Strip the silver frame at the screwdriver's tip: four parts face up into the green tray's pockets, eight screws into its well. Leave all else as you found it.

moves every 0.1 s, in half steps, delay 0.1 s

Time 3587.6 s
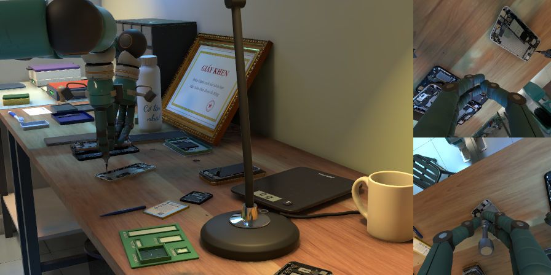C514 R442580547500600500500500600004t500489644i512511646m488511646e447511473 L443584586481595476467471410000t500505645i512497647m488495646e382528618

R498498500500606500500
R496500501500606500500
R496500503500606498500e499494506
R499500504500606498500
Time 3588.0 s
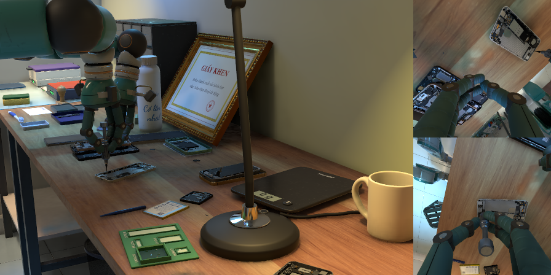C514 R441580547500600499577501563004t500489644i512511646m488511646e447510474 L443584586481595476467471410000t500505645i512497647m488495646e382528618

R499500504502606500500
R498502502500606500500
R500500502500606500500t500519491e500496502
R501498504500606500500
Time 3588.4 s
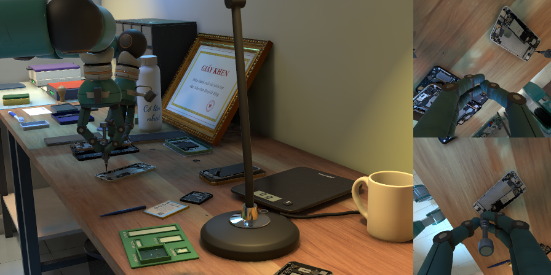C514 R441580548500600500600500491004t500489644i512511646m488511646e447510475 L443584585481595476467471410000t500505645i512497647m488495646e382528618

R501498504500606500500
R503498504500606500500e499492504
R502502502500600500500
R500506502500564498500
